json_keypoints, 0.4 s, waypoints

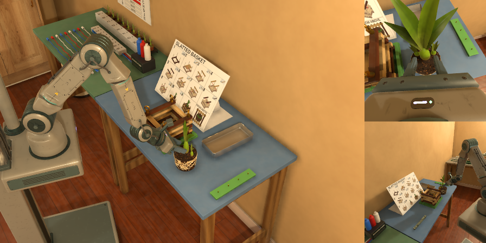R 578 -143 119, 72 8 -68, 11 -99 0, 43. Base. Camera 245 -1259 1298, 22 71 -66, 95 -31 -2
{"arm": {"points": [491.4, -152.0, 201.4, 574.9, -111.1, 119.2, 581.9, -174.1, 119.3]}, "base": [0.0, 0.0, 0.000]}

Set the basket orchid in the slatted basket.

{"arm": {"points": [506.5, -150.5, 186.5, 590.1, -109.7, 104.4, 597.0, -172.8, 104.5]}}
